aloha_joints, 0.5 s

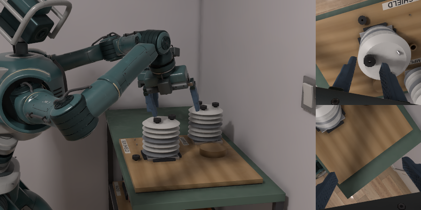R joints 107 74 -76 109 -76 94 154, 435 -325 241, 33 22 -92, 87 -46 20, 110. L joints 106 -7 -82 72 99 -100 -131, 420 -119 197, 8 0 -100, 52 85 4, 40. Torso joints 322. Base. Camera 77 -1545 582, 24 94 -25, 97 -24 0
[1.852, -0.129, -1.424, 1.253, 1.728, -1.742, -2.281, 0.37, 1.860, 1.296, -1.320, 1.894, -1.335, 1.632, 2.683, 1.00, 0.322, 0.000, 0.000, 0.000]

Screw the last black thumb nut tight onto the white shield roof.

[1.829, -0.096, -1.601, 1.728, 1.487, -1.570, -1.329, 0.37, 1.860, 1.294, -1.320, 1.893, -1.335, 1.633, 2.683, 1.00, 0.322, 0.000, 0.000, 0.000]
